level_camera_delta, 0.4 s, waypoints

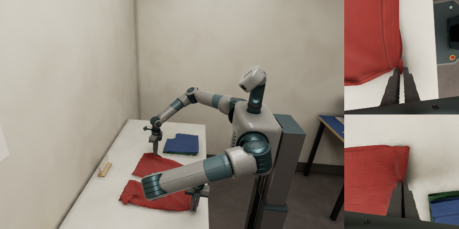R -101 1025 1490, -2 100 -4, 41 5 91, 3. L 148 1046 978, -7 100 1, 99 7 -10, 10. Base. Camera 1869, 1 42 91, 100 -3 0

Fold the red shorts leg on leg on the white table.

R501520509504500498497 L500500500500500500496
